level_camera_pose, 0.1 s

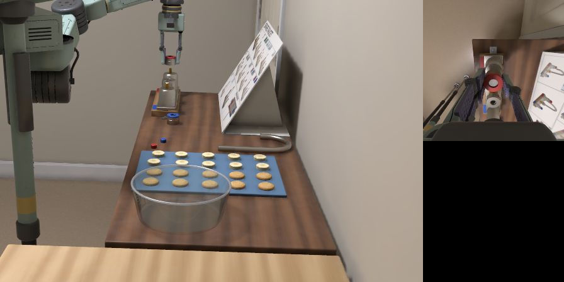R -115 426 2039, 1 100 -1, 100 -1 1, 34. Base. Camera 558, 2 33 94, 100 -5 0
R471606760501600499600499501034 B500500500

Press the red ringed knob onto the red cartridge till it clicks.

R471608760500600500600500501024
